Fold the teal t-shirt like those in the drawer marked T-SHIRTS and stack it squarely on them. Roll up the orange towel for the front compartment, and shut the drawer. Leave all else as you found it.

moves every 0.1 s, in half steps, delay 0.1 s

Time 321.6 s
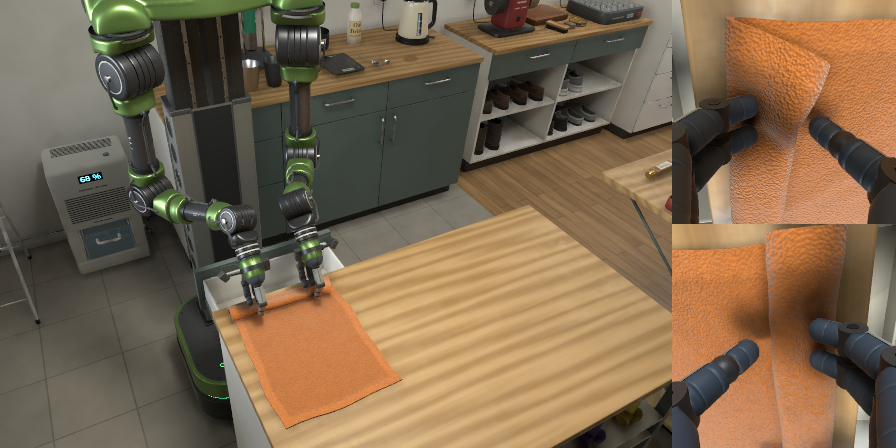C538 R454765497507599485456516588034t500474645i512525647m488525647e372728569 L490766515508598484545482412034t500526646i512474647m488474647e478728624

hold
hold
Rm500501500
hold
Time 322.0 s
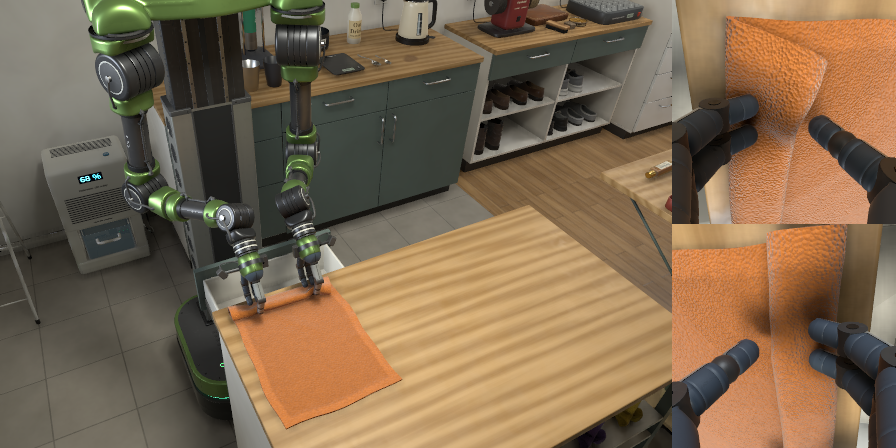C538 R454765498510597479456523587034t500474645i512525647m488525647e369728571 L490765515511597479544476413034t500526646i512474647m488474647e478728628

hold
hold
L498498504
hold
hold
Ri500500499
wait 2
R497498505496498498500t500501500m500499500 L497500505498502499500t500498500i500502500m500502500
R495500511493498496500t500505499i500497500m500497499 L495500509496502498500t500494498i500504499m500504499
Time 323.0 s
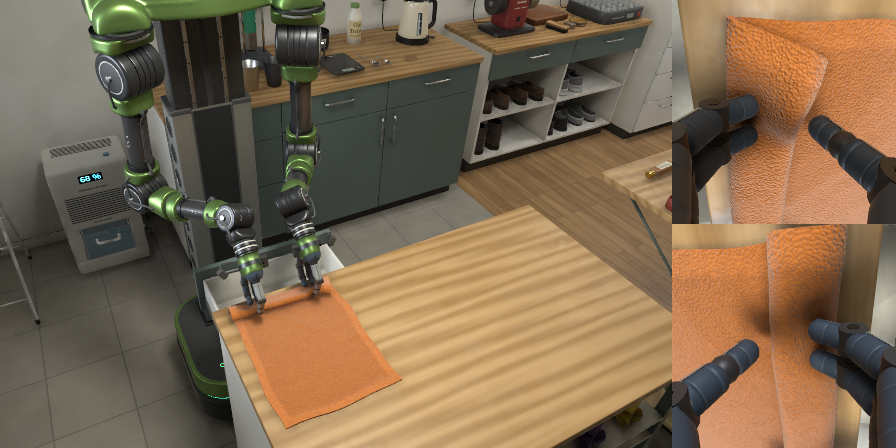C538 R454765498510597480456523587034t500474645i512525646m488525647e369728571 L490765516511597479544476413034t500526646i512474647m488474647e478728628

R493500514491500495500t500505500i500496501m500495500 L495500511495500497500t500495500i500505500m500505500
R493500514489500495500t500505500i500493501 L494500512495500497500t500499500i500501500m500501500
R494500512489500495500t500504501i500496501m500496501 L495500509493500496500t500497499i500503499m500503499
R495500509t500504500i500495500m500496500 L496500507496500498500t500492497i500506498m500506498
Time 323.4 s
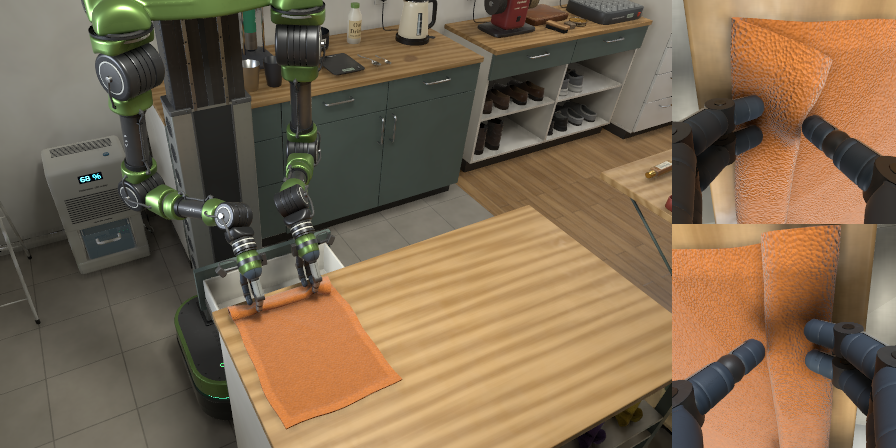C538 R454765499513596475457528586025t500479645i512521647m488521646e366727572 L489765517512597477543474414026t500521645i512478647m488478646e478727631

R497502505509500505500t500504500i500496500m500495500 L497500505509500505500i500507498m500507498
R499502502525500513500t500503499i500497499m500498499 L499500502523500512500m500505499
R501500498537500519500t500506498i500495499m500496499 L501500498534500517500t500497500i500503500m500503500
R501500498543500522500t500509497i500493498m500494498 L502502496537500519500t500497500i500502500m500502500
